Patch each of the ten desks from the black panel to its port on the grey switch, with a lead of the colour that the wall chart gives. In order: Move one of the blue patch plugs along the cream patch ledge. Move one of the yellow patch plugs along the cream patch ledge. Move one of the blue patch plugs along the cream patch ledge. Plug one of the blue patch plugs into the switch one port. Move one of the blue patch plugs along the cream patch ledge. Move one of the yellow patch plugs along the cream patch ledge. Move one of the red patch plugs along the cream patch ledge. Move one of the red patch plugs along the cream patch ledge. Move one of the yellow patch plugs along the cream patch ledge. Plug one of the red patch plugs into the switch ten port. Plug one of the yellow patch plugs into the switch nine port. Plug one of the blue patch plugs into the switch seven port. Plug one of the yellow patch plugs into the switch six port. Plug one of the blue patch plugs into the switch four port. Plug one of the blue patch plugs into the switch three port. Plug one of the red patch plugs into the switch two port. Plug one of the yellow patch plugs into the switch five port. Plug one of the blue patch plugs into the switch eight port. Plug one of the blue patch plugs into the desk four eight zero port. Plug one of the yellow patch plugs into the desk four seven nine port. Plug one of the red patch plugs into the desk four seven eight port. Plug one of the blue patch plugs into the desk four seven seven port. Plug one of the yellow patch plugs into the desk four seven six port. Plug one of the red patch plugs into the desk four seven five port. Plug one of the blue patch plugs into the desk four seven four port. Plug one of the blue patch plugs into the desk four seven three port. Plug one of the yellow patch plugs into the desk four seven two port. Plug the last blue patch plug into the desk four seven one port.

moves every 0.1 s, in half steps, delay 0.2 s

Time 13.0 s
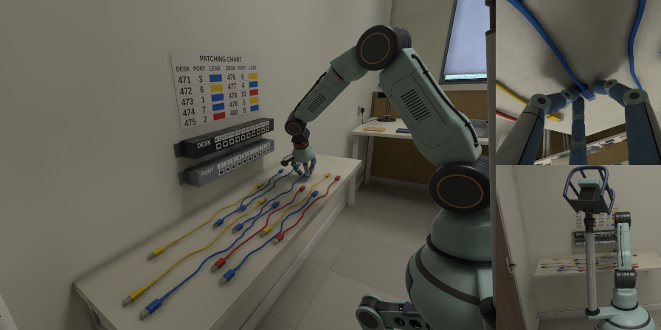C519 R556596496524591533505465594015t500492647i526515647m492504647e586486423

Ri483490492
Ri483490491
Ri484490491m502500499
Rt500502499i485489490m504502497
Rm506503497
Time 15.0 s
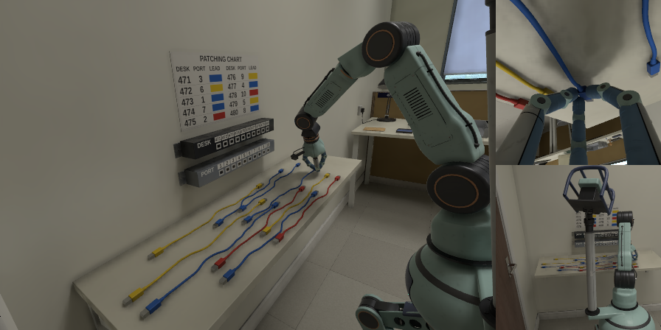C519 R571594503527591531513464593008t500491647i517510644m493505646e591484425

hold
hold
hold
R500500500t500501499i502501498m500499500
Rt500502499i508505498m500498500
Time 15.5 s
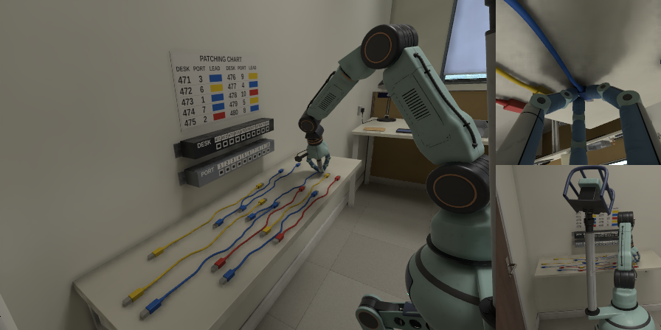C519 R573596504528591532514464592008t500491647i517510644m493505646e591485426

Ri508504498m500498501
Rt500503499i508504498
Rt500501500i506503502m501499500
Ri502501503m501500499
Rt500500499i499499504
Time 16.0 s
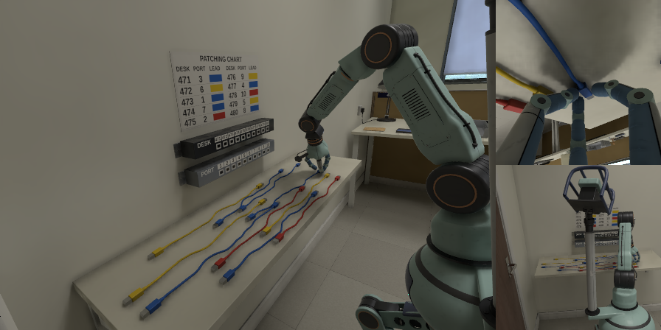C519 R573596504528591532514464592015t500492647i527516642m493504648e591485426

Rt500500499i498499502m500500499
hold
Ri500500501
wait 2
R500488500
R497474499
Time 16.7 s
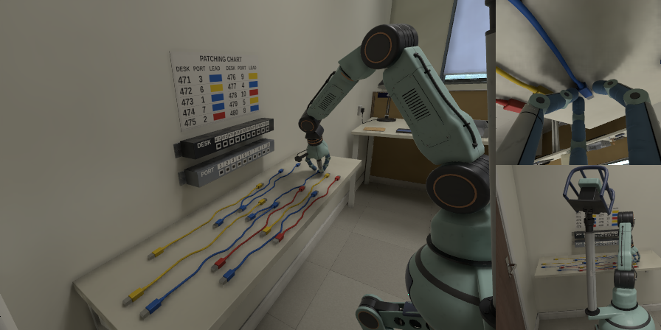C519 R573596504528591532514464592016t500492646i527516647m493505646e591485426

R493460494
R487454486
R469464470
R450478452500498500500
R437486439
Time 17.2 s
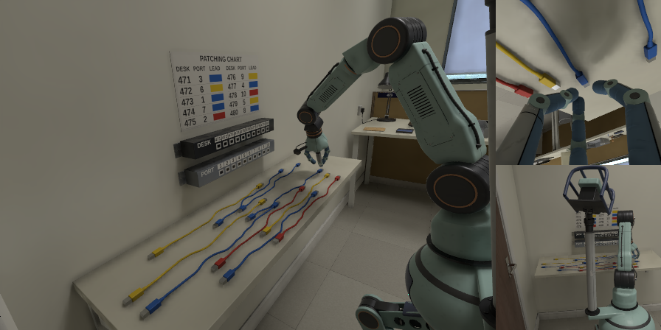C519 R571587502528591532514463592016t500492646i527516647m493505646e593482422

R432490432500498500500
R429490431
R430492433497496499500
R430492433
R429492431498498501500
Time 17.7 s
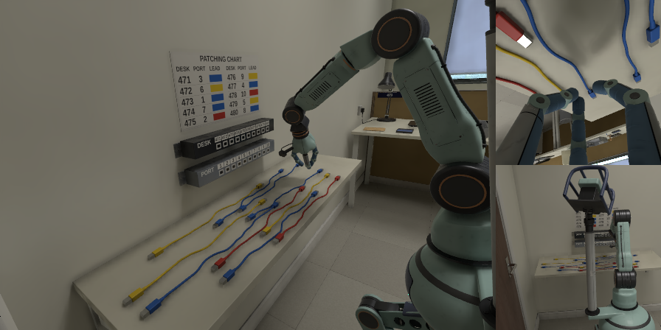C519 R553583484527590533512463592016t500492646i527516647m493505646e591480414

R432492432500498500500
R430492433500498500500
R430494433498498501500
R430494433498498501500
R429492431498496501500
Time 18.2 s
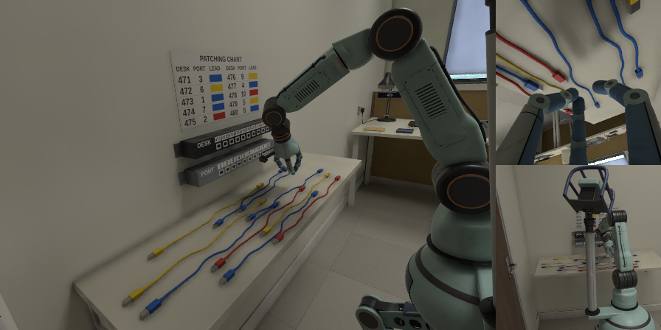C519 R534581465527590534509463592016t500492646i527516647m493505646e585481410

R430492433
R432492432500498500500
R434494436500498500500
R441504443
R453514455499498503500
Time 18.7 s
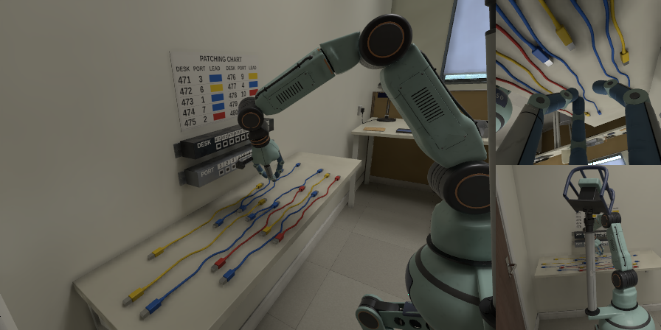C519 R515578446526590534507463593016t500492646i527516647m493505646e577484407

R473524475
R494528492500500500500
R500520500
hold
hold
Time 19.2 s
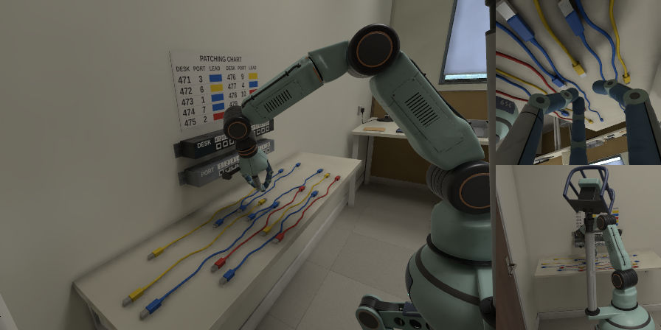C519 R507583438526590534506463593016t500492646i527516647m493505646e569489404

hold
R500510500
R500522500
R501534502
R501542502499498503500
R500540500
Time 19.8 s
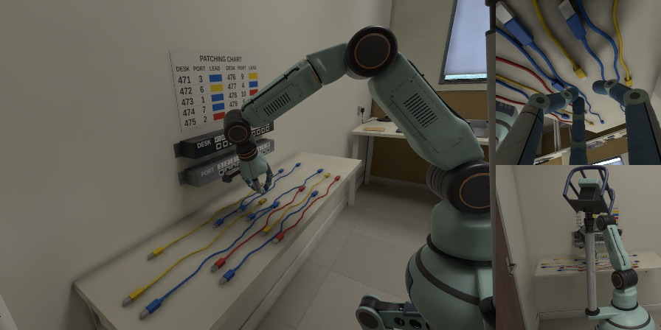C519 R507586438525590534506463593016t500492646i527516647m493505646e568490405

R502532499
R500522500
R500514500
hold
hold
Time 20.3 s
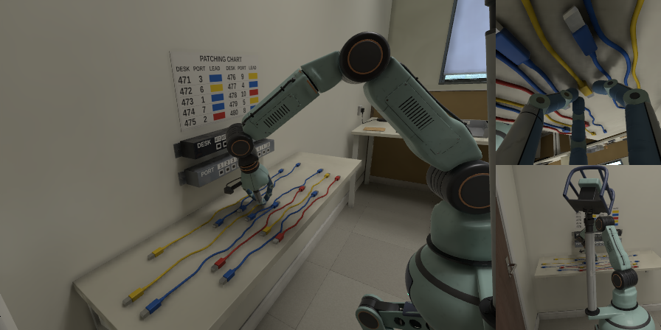C519 R507595438524591534506464593016t500492646i527516647m493505646e565492405

R500500500
hold
Ri492495500
Ri489493499
Ri483490493
Rt500501500i483490491
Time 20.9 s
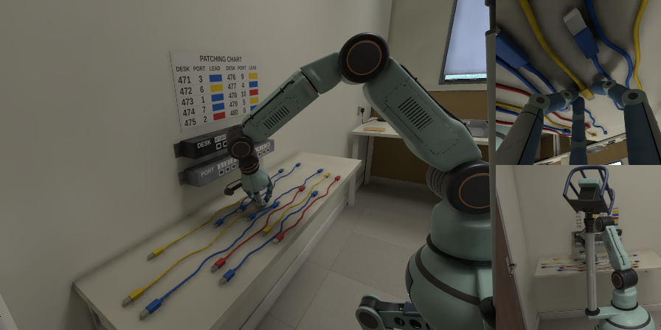C519 R507596438524591534506464593013t500492646i523513647m493505646e565493406

Rt500502501i483490491
Rt500504500i484489490m503501500
Rt500506499i486488490m505502500
Rt500507497m507503499
Rt500508495m508503498
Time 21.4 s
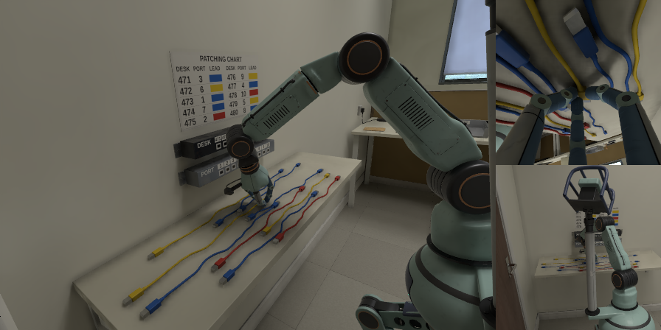C519 R507596438524591534506464593009t500490648i515511644m491503647e565493406

Rt500509494m508503497
hold
R500502500
Rt500502499m501500499
R500500500m501500498
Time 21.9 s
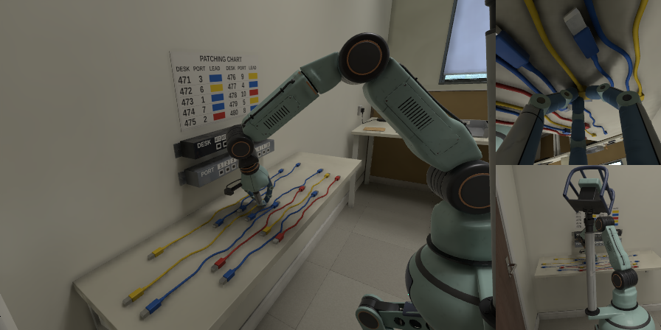C519 R507596438524591534506464593008t500491647i516511644m493504647e565493406

R500496500t500504498m502501498
R503492501t500506498m504502498
R509488509t500509497m505503499
R517486523t500511495m507504499
R528484538
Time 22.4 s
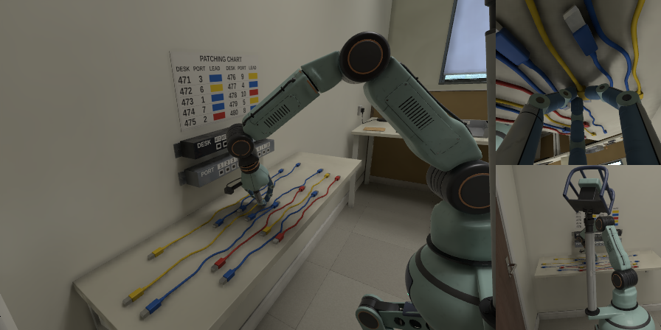C519 R508595439524591534506464593009t500490648i515510644m491503646e565492405

R538486549
R545490561
R550494567
R556496576
R558498579
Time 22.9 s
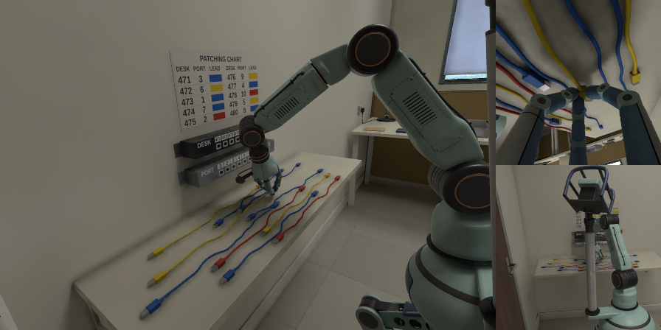C519 R519592453524591534506464593008t500491647i516510644m493504647e573488410

R560498580
R560498578
R560500580
R558500579
R558500579
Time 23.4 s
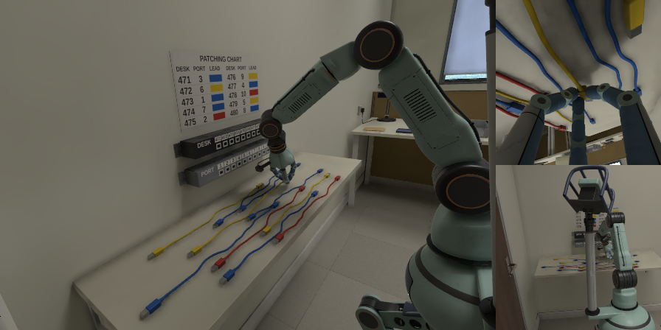C519 R533591473524591534506464593008t500491647i516510644m493504647e579485415

R560500578
R560500578
R560498580
R559498581
R559500581
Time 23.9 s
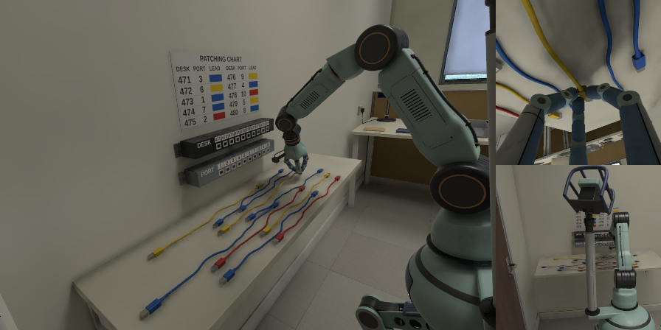C519 R549591495524591534506464593008t500491647i516510644m493504647e584486422

R558500579
R560500580
R560500580
R560500578
R560500578
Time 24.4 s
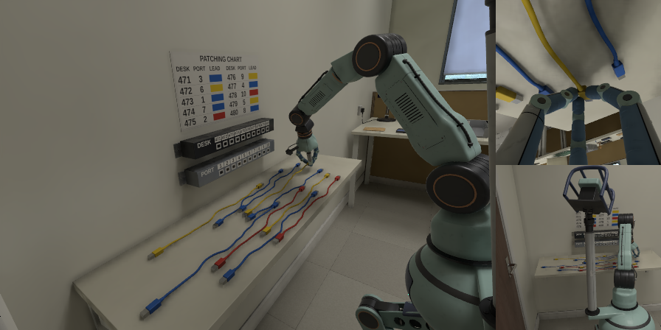C519 R566591518524591533506464593008t500491647i516510644m493504647e588489431

R558502579
R553504573
R551508569
R544512559
R538516549
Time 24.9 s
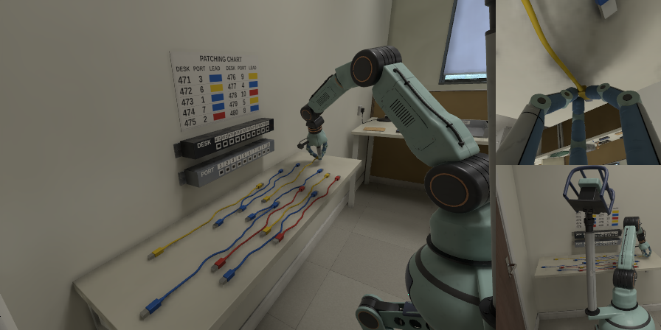C519 R581592539524591533506464593008t500491647i516510644m493504647e592496443

R522516529
R507514510
R501508502
hold
hold
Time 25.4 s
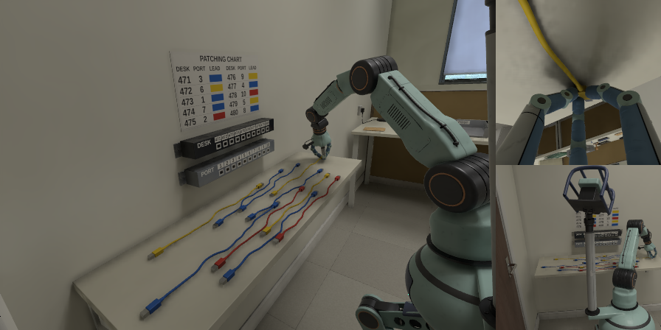C519 R588596548524591534506464593008t500491647i516510644m493504647e594502451

hold
Rt500501499i508505499m501499500
Rt500502498i508504498
Rt500503498i508504498m501498500
Rt500502499i509505499m501499500
Rt500501500i506503502m500500499
